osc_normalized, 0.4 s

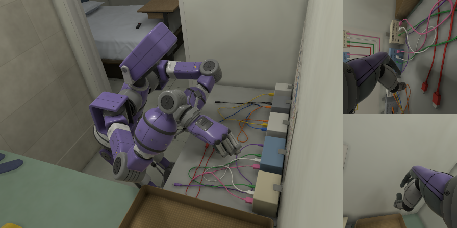R 606 -368 447, 46 -6 -89, 78 -45 43, 10, tips 17 29 107, 18 65 108, 7 43 74, -10 41 66. L 436 7 99, 36 59 -72, -88 48 -5, 14, tips 15 -26 124, 15 -67 125, 6 -44 75, -10 -41 66. Base. Camera 724 -865 1015, -39 68 -62, 91 38 -15

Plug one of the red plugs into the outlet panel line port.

[0.000, 0.000, 0.000, 0.000, 0.000, 0.000, 0.78, 0.000, 0.000, 0.000, 0.000, 0.000, 0.000, 0.000, 0.000, 0.000, 0.000, 0.000, 0.000, -0.052, 0.089, -0.250, -0.023, -0.005, 0.429, 0.70, 0.000, 0.000, 0.000, 0.000, 0.000, 0.000, 0.000, 0.000, 0.000, 0.000, 0.000, 0.000, 0.000, 0.000, 0.000]
